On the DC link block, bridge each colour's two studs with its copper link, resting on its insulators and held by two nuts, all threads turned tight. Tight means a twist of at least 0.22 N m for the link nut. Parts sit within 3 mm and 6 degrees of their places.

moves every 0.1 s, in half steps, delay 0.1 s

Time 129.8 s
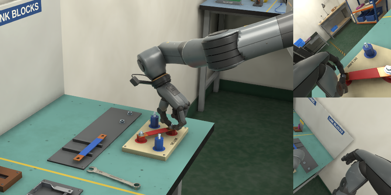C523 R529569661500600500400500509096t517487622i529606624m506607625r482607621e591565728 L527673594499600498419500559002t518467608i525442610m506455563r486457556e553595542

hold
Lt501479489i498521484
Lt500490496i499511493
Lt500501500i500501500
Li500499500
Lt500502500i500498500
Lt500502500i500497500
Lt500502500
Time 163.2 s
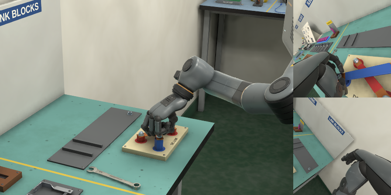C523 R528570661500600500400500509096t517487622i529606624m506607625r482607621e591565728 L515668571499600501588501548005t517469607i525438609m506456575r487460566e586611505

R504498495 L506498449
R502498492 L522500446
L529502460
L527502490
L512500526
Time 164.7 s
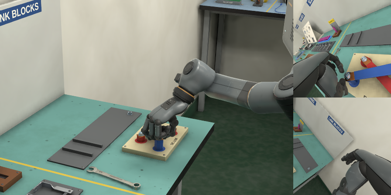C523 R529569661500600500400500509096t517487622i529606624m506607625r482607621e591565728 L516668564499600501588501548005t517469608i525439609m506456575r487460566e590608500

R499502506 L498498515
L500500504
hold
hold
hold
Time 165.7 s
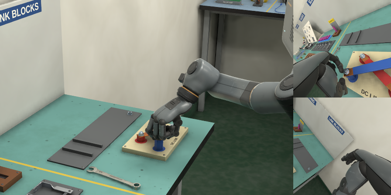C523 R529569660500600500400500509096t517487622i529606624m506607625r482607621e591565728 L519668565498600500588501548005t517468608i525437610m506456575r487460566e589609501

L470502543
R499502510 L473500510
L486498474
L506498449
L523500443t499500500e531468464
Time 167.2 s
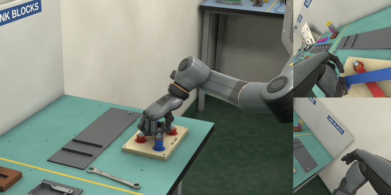C523 R528570662500600499400500509096t517487622i529606624m506607625r482607621e591565728 L513668570499600500588500547005t518469607i525439609m506456575r487460566e586611504

R501498490 L533502455t495498500e530476469
L530502483t495495499
R497500495 L512502523t499499500
R498502504 L494500551
R499502510 L479498553
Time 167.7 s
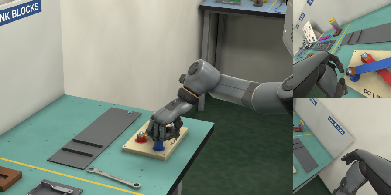C523 R529569660500600500400500509096t517487622i529606624m506607625r482607621e591565728 L519668564499600501588501547004t517468608i525439609m506456575r487460566e591608500

L471498544
R503500508 L475500506
L485500472
R503498493 L504500450
L521500444e533468462
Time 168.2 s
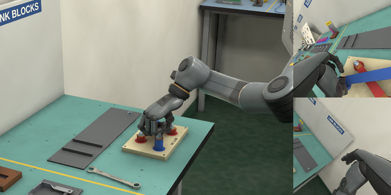C523 R528570662500600499400500509096t517487622i529606624m506607625r482607621e591565728 L513668569499600500588500547006t517470608i525439609m506456575r487460566e586611504

L527502461t498495498e527474471
R497500495 L527502494e514492489
L514500529t500499500e493516512
R500500504 L497500552e473528529
L479500549e466526536
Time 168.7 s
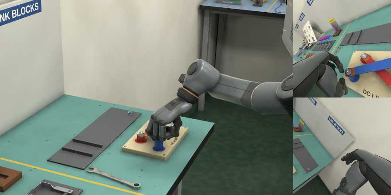C523 R528569660500600500400500509096t517487622i529606624m506607625r482607621e591564728 L519668565499600501588501547004t517468607i525439609m506456575r487460566e591608500

L475500542e472518530
R499502506 L487498501e493498504
R501500502 L502496470
L508496469
hold
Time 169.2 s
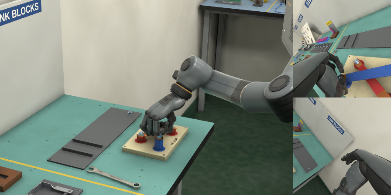C523 R528569662500600499400500509096t517487622i529606623m506607625r482607621e591565728 L515668568499600500588501547004t517468608i525439609m506456575r487460566e588609502

R499500498
hold
hold
hold
Lt500496500i499505500
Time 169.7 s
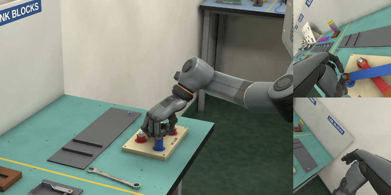C523 R528569661500600499400500509096t517487622i529606624m506607625r482607621e591565728 L515668567499600500588501547004t517468608i525439609m506456575r487460566e588609502

hold
Lt500496500i499505500
Lt500500499i500501499
Lt501497497i500504497m500500499r500500499
Lt501496497i500505497m500500498r500500498
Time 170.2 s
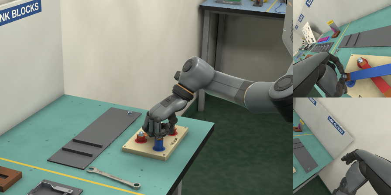C523 R528569661500600500400500509096t517487622i529606624m506607625r482607621e591565728 L516667567499600500588501547001t517467608i525442610m506456575r487460566e588609502

hold
L500500500500502500500t501495499m500500498r500500498
L500500500500504500500m500500498
L500502500500506500500t501494498i500505498
L500502500500506500500
R500500500 L500502500500506500500t501493497i499507497m500500499r500500499
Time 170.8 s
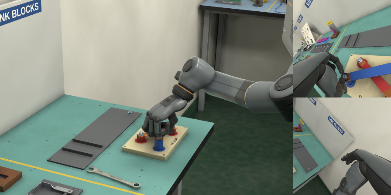C523 R529569661500600500400500509096t517487622i529606624m506607625r482607621e591565728 L516667567499600500589501545001t517467608i525443609m506456571r487460564e589608501

L501502502500506500500
L501502502500506500500t501491497i499508496m500500498r500499498
L501502502500506500500
L501502502500506500500t502490496i499509495
L501502502500506500500
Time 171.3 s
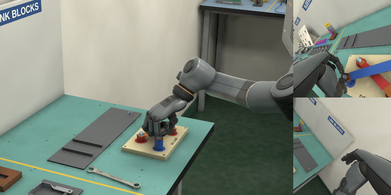C523 R528569661500600500400500509096t517487622i529606624m506607625r482607621e591565728 L515667567499600501591501540000t517466608i525443609m506456570r487459562e589608501

L500502500500506500500t502490495i499510494m500500499r500500499
L500502500500506500500
L501502502500506500500t502488494i499512493
L501502502500506500500
L500502500500506500500
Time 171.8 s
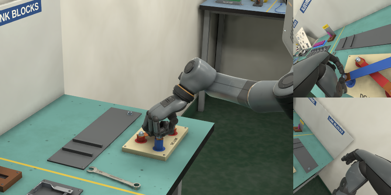C523 R529569661500600500400500509096t517487622i529606624m506607625r482607621e591565728 L515667567498600501593501536000t517466608i525443609m506456568r487459561e590606500

L500502500500506500500t503487493i499513492m500500499r500500499
L501502502500506500500
L501502502500506500500t503485493i499514491
L500502500500506500500
L500502500499506498500t503484492i499515490m500500499r500500499
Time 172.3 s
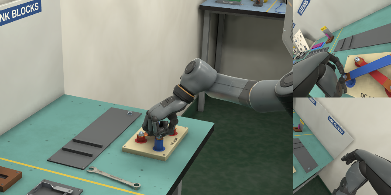C523 R528569661500600500400500509096t517487622i529606624m506607625r482607621e591565728 L515667567498600501595501530000t517466608i525443609m506456568r487459560e591605499

L500502500499506498500
L500504500500512500500t504483491i499516489m500500498
L500504500500524500500
L500506500500534500500t504482490i499517488r500499499
L500506500500538500500
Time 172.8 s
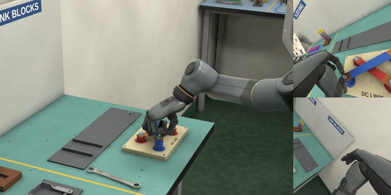C523 R529569661500600500400500509096t517487622i529606624m506607625r482607621e591565728 L515667567499600500598501520000t517466608i525443609m506456566r487459559e592603497

L500508500500538500500t504481489i499518487m500499499e508470486
L498510501500538500500
L500510500500538500500
L500510500500538500500t505479488i499519486r500500499
L500510500499538498500
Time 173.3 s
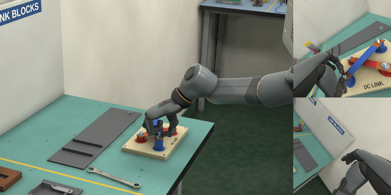C523 R529569661500600500400500509096t517487622i529606624m506607625r482607621e591565728 L515668567498600501598502482001t517466608i525443609m506455565r487458558e594594493

L501510502499538498500i498520485m500500499
L501510502500538500500
L501510502500540500500
L501510502499532498500
hold
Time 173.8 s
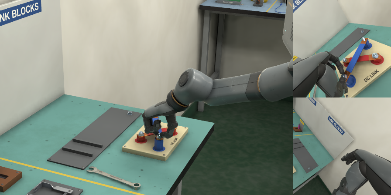C523 R529569661500600500400500509096t517487622i529606624m506607625r482607621e591565728 L515668567499600500586501450002t519467608i525442609m506455564r487458557e593588492

hold
Lt502477487i498521485r500499499
hold
L501510502500508500500
L501510502500520500500
L501510502500522500500
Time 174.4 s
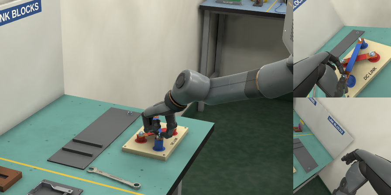C523 R529569661500600500400500509096t517487622i529606624m506607625r482607621e591565728 L515668568499600500584501445002t519467608i525442609m506455564r486457556e593587492

hold
hold
L500510500499502498500
hold
hold
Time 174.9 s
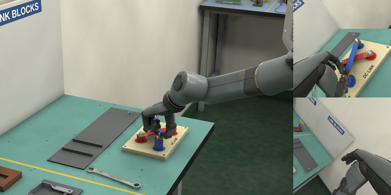C523 R529569661500600500400500509096t517487622i529606624m506607625r482607621e591565728 L515668568499600500578501438002t519467608i525442610m506455564r486457556e592585493

L500510500500512500500
L500510500500520500500
L500510500499524498500
L501510502499524498500
L500508500499516498500
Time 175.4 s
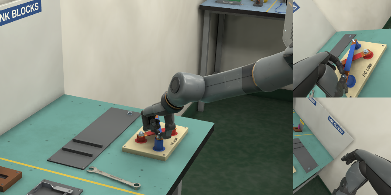C523 R529569661499600500400500509096t517487622i529606624m506607625r482607621e591565728 L515668568499600500570501429002t519467608i525442610m506455564r486457556e590583493

hold
L500508500500502500500
hold
hold
L498500501500500500500
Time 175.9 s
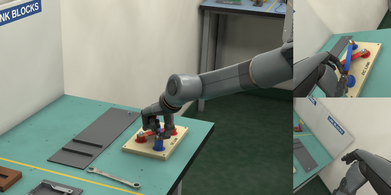C523 R529569661500600500400500509096t517487622i529606624m506607625r482607621e591565728 L515668568499600500565500424002t519467608i525442610m506455564r486457556e589581494

hold
hold
hold
L500500500t501477487i498521483
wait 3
Lt502479488i498521484
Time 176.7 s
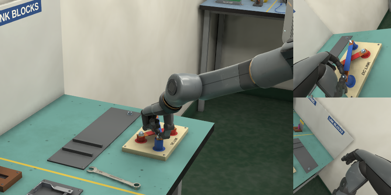C523 R528569661500600500400500509096t517487622i529606624m506607625r482607621e591565728 L515668568499600500565500424001t517467608i525442610m506455564r486457556e589581493

Lt501489495i499511493
Lt501500500i500500501
Lt500501500i500499500
Lt500502500i500498500
Lt500503500i500497500
Li500496500m500500502r500501502
Lt500501500m500501505r500501505
Li500499499m500502507r500501505
